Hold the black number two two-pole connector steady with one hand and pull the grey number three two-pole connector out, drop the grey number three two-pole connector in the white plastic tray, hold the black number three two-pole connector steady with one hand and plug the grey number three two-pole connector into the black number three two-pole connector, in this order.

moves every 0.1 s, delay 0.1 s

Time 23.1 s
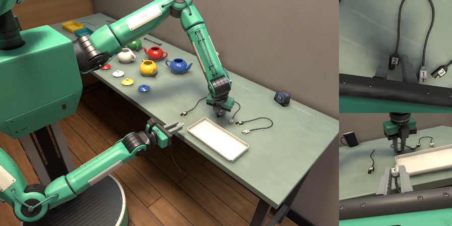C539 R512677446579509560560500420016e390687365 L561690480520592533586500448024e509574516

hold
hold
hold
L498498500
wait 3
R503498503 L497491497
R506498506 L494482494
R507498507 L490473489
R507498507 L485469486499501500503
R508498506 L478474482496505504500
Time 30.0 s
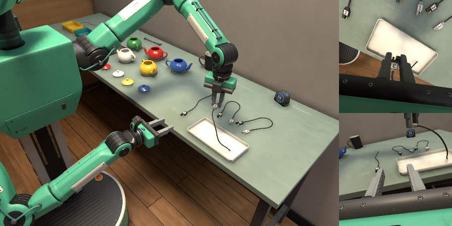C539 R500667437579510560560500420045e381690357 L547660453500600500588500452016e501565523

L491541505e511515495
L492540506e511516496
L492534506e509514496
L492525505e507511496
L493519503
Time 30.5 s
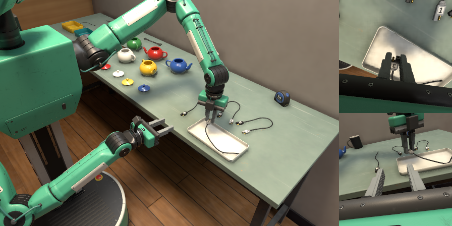C539 R500668437579510560560500420045e381690357 L543682455500600500588500452016e505572521

L495516503
L496513503
L498507501
hold
L498499500
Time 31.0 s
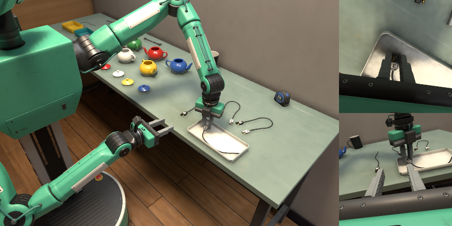C539 R500667437579510560560500420045e381690357 L542689456500600500588500452016e507575520

L498498500500500500515
L499499500500500500514
hold
hold
hold
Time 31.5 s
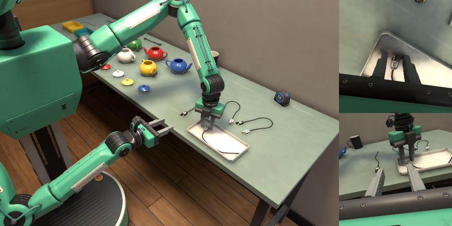C539 R500667437579510560560500420045e381690357 L542689456500600500588500452030e507575520

hold
L498485500500500500503
L498472500500500500515
L498466500e490486506
L498469501e491486504
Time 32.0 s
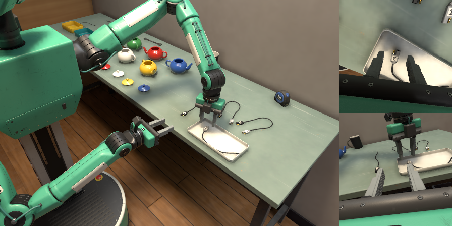C539 R500667437579510560560500420045e381690357 L542680456500600499588500452045e504571523

L499480501
hold
hold
hold
L498510499500501500488
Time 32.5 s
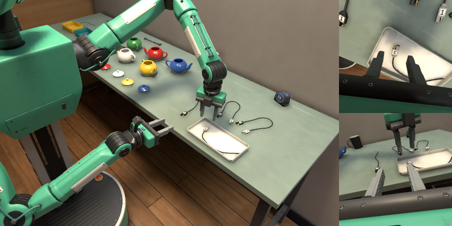C539 R500667437579510560560500420045e381690357 L542675457500600500588500452045e502569524

L498521498500503500480
L499526499501503500500
L500523499501502499500
L499518500500501499500e508508491
L499513500e505506495
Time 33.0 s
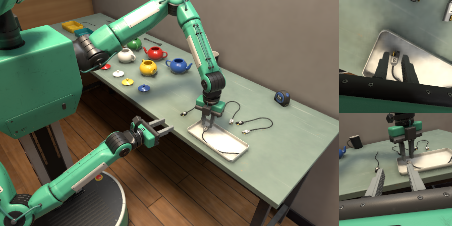C539 R500667437579510560560500420045e381690357 L542687456500600501586500449025e507574520

L498508501e504505496
L498505500
L499502500
hold
L499500500500500500475
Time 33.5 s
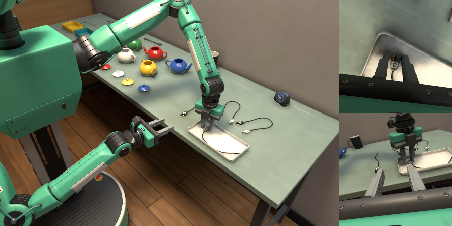C539 R500667437579510560560500420045e381690357 L542690456500600500586500449025e508575519

hold
hold
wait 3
L498492501
L496483501
L495471500
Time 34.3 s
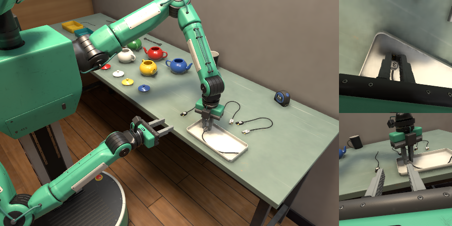C539 R500668437579510560560500420045e381690357 L542688456500600500586500449016e507574520

L492465498500501500500e489485507
L482470497500507501500e489486508
R500500501 L471480495499513501500e490492509
R507505506501500498500 L463494494498518502500e494499509
R514510511501500497500 L459504493498521502500e498503507
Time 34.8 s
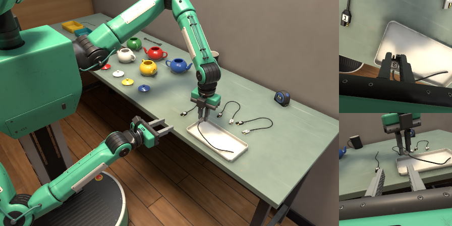C539 R500668437579509560560500420045e382690358 L533675454500600499578500438016e501568526

R517513514502500497500 L464508494498519502500e501505504
R516512513502500498495 L473505496498513502500
R513510512 L485502498499507501500
R512508510500500499496
R511507509
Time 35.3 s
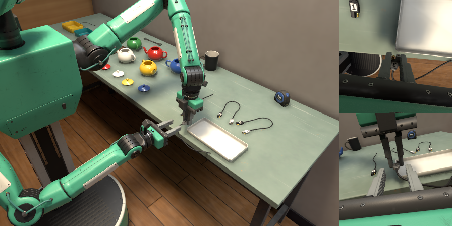C539 R509674444579505561561500420035e389687362 L519678452496600497560500420016e501569527

R510506508
R505503506
L498498500
hold
hold
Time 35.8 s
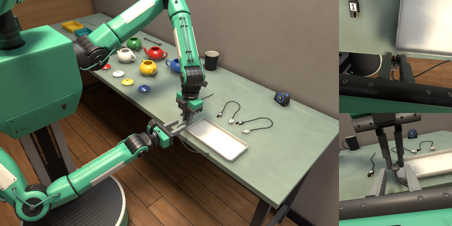C539 R513677447579504561561500420036e392685364 L519678452496600497560500420016e501569527

R503499503501500500485
R506499506
R506498507
R504499505
R504499504
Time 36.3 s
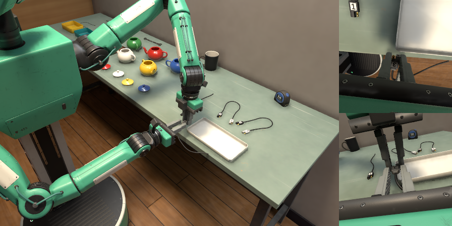C539 R516677449579504561561500420021e394683366 L519678452496600497560500420016e501569527

R503499504
hold
R499499501500501500500
R499499500
R499499500500500500479
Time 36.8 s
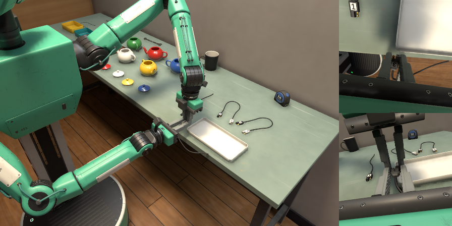C539 R517677450580504560560501420021e395684368 L519678452496600497560500420016e501569527

hold
R499499500
hold
hold
hold
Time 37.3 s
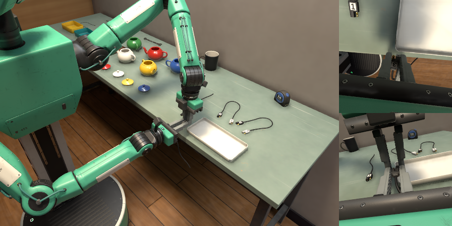C539 R518677450580504560560501420016e395683367 L519678452496600497560500420016e501569527

hold
hold
hold
hold
hold
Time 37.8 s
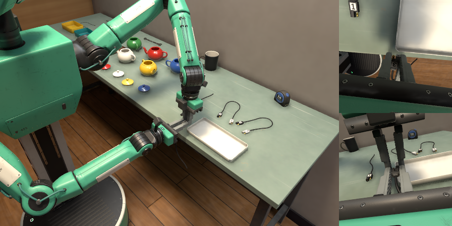C539 R517677450580504560560501420016e395683367 L519678452496600497560500420016e501569527

hold
hold
hold
hold
hold
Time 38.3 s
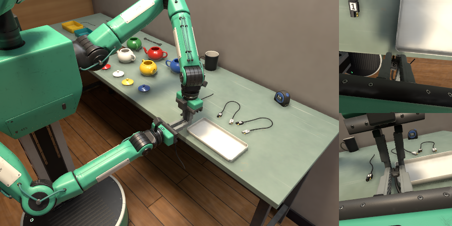C539 R517677450580504560560501420016e395683367 L519678452496600497560500420016e501569527

hold
hold
hold
hold
hold
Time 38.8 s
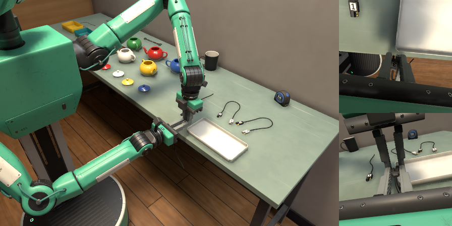C539 R517677450580504560560501420016e395683367 L519678452496600497560500420016e501569527

L498499500500500500515
L498499500500500500512
hold
hold
L499498501
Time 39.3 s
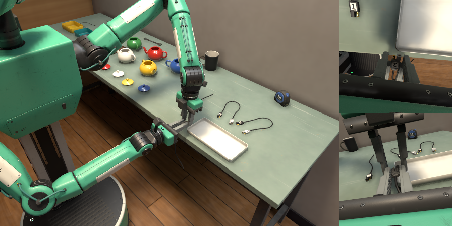C539 R518677450580504560560500420016e395683367 L519678452496600497560500420028e501569527

L502495503
L506491505
L513487508
L521486511501501500505
R501499495500501499500 L532491511501504498500e501504502
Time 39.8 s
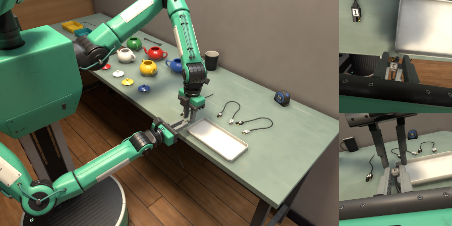C539 R518677450580504560560500420016e395683367 L524674455496600497560500420028e498569530

R504499490 L540497509502506497508e507508497
R505499488501502499500 L543501508502507496500e510512494
R505499487501502499500 L544502507502507496504e511512492
R504499488501502499500 L543502508502507496500e512512490
R504498488501502499500 L543502507502507496505e512511489
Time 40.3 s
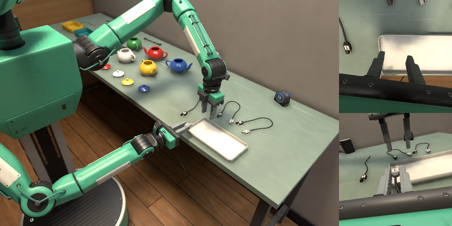C539 R520677444582502558558500418016e396681364 L547674459501600500550500414043e503574528

R504498489501502499500 L544502507502507496500e512510487
R504498488500502499500 L545501508502507495505e512509485
R504499488500502499500 L544501508502506495500e512508483
R504499488501502499500 L542501507502506496500e512508482
R504499488501502499500 L535501506501506497500e511507483
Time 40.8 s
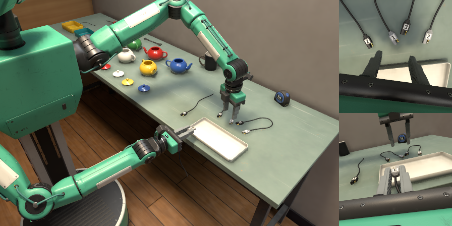C539 R523677438584500555555500416016e397679361 L571675463508600504539500408053e509579520

R504499489501502499500 L524500504501504497500e508505487
R502498493 L512499502
L502498501500501499503
L498498500500500499500
hold
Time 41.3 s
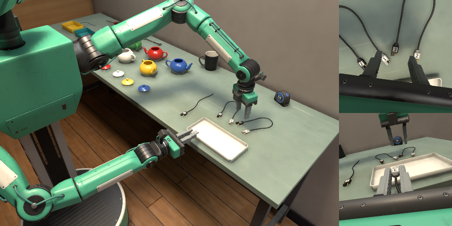C539 R525677434585499553553501415016e397678359 L581676464511599504534500406056e511580517

hold
hold
hold
hold
hold
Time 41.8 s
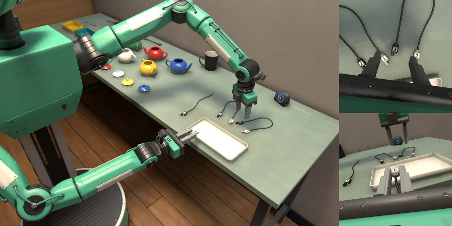C539 R525677434585499553553501415016e397678359 L581676464512599505534500406056e511580517

hold
hold
L500509501500501500480
L500520501500502500467
L501525502499502500500
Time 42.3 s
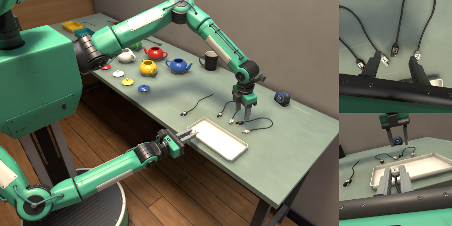C539 R525677434585499553553501415016e397678359 L581681464511599504533500406035e512582516

L501521502499502500500
L500516502
L499512500
L499508500
L499505501
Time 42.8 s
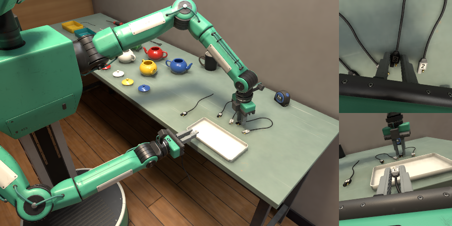C539 R525677434585499553553501415016e397678359 L582690465511599504531500405023e514586514

hold
hold
L499498500500500500477
hold
hold
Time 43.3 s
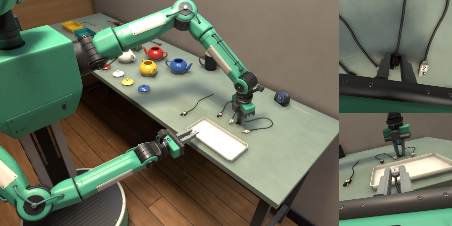C539 R525677434585499553553501415016e397678359 L582691465511599503531500405016e514586514

L498498500
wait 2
L496493499
L493486497
L489479495e496489502
L484476493
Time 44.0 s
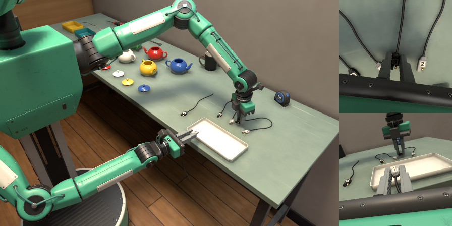C539 R525677434585499553553501415016e397678359 L580686464511599503531500405016e513584515

L475479488501498499500
L468486485501495499500
L464491482501493500500
L462494481500493500500e497484492
L462495482500494500500e497484490
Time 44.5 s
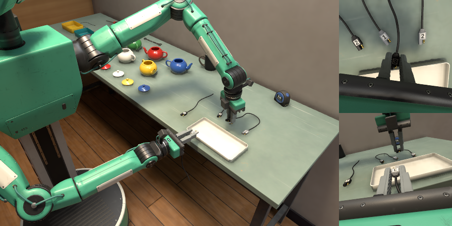C539 R525677434585499553553501415016e397678359 L563679455512599505540500408016e509575516

L462495482500494500500
L462495482501493500500
L462495482501493500500
L464495482500494500500
L467496484500495500500e499487484
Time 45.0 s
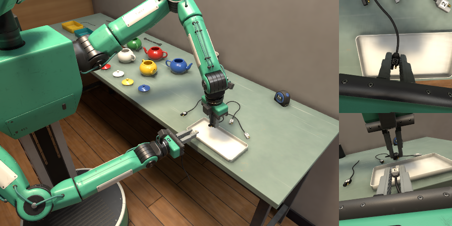C539 R525677434585499553553501415016e397678359 L544677446512599508551501414016e507566510

L475497488500497500500
L483498491
L489499494
L493499496
L495498498
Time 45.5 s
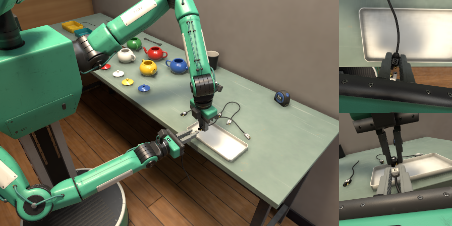C539 R525677434585499553553501415016e397678360 L535677441512599508553501415016e507563505

L497498499
hold
hold
hold
hold
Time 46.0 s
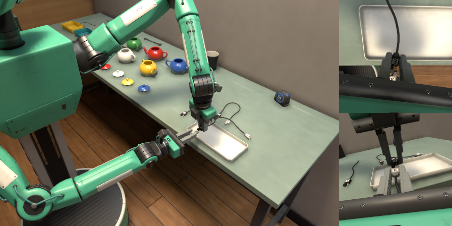C539 R525677434585499553553501415016e397678359 L535677441512599508553501415016e507563505

hold
hold
R499498502500501499500
R500497503501501498500
R501497503
R502498503
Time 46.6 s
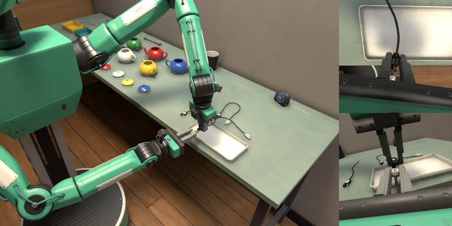C539 R526676435585497552552501415016e397678361 L535677441512599508553501415016e507563505

R502498503
R502498503
R503498504
R505498505
R506498505
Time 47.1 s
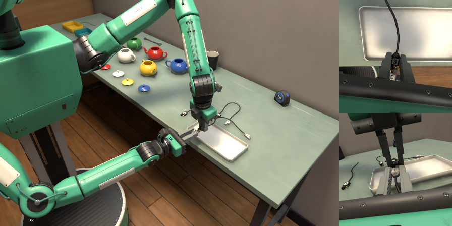C539 R528676436585497552552501415016e399677362 L536677441512599508553500415016e507562505

R507498506
R507498507
R508498507
hold
R504497505
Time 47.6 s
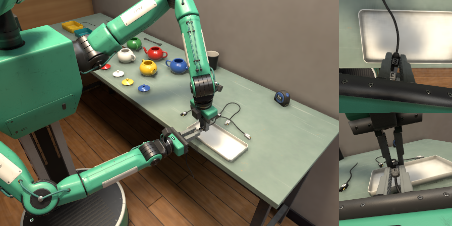C539 R530676437585497552552501415016e402674362 L537677442514599509553500415016e507562504

R499498503
R496498500
R494498498
R492498497
hold
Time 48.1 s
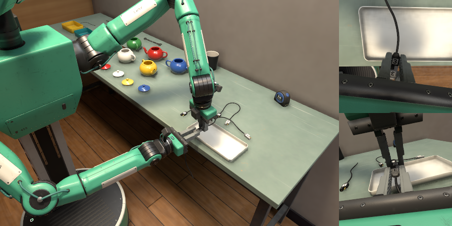C539 R528676436585497552552501415016e400676362 L535677441512599508553500415016e507562505

hold
hold
hold
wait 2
R498499500
R499499501500500499529
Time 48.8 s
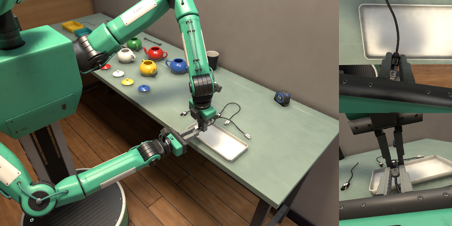C539 R528676436585497552552501415016e400676362 L535677441511599508553500415016e507563505

hold
hold
hold
R498498499
R493499496
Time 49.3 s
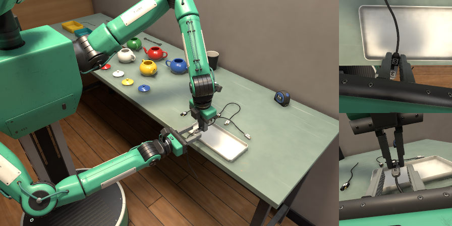C539 R528676436585496552552500415045e400676362 L535677441512599508553501415016e507563505

R486499493 L500499500
R478497488 L505499498500503500500
R472494484501500500511 L512498497500506500500
R468489481e470519488 L521498495499508500500
R466483481500500500520e469517487 L528499495499510500500
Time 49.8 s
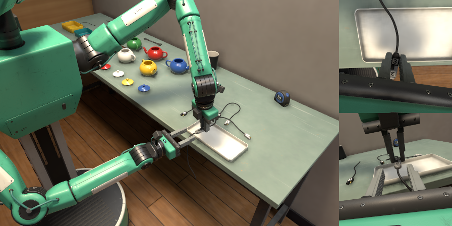C539 R518675430585497552552501415054e387686358 L539677440512599507548501412016e508565505

R465479480e470514486 L531499494500512500500
R466479481500500499505e473510486 L530500494500513500500
R472482484 L528503494499512500500
R480487489 L525507495499511499500
R489492495 L517513497499507499500
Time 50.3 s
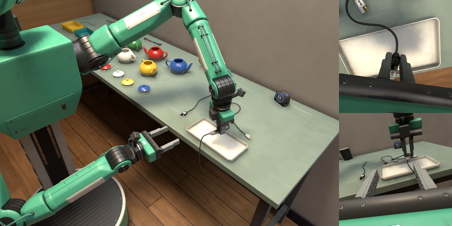C539 R502666420585497552552501415070e373692352 L555678437512599504528500404016e512572502

L507517498
L501518499
L498516500
L498510501
L498504501
